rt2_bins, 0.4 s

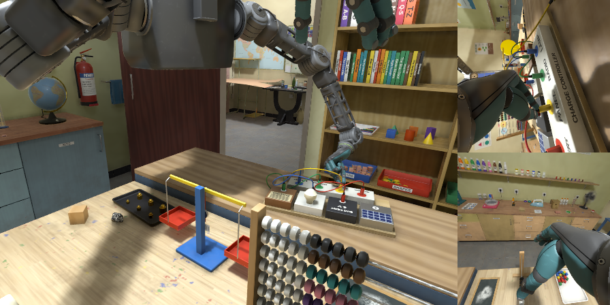R 616 -204 565, 10 44 -89, 98 -19 1, 96, tips 15 -12 123, 21 106 124, 4 106 125, -13 107 122. L 354 449 82, 64 -46 -62, 58 81 0, 0, tips 7 -36 125, 17 -49 125, 6 -44 67, -10 -42 59. Base. Camera 801 -549 539, -69 64 -33, 68 74 2

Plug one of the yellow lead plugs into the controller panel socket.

0 128 128 128 128 128 128 0 128 128 128 128 128 128 128 128 128 128 128 128 129 130 132 128 128 128 255 128 128 128 128 128 128 128 128 128 128 128 128 128 128 128
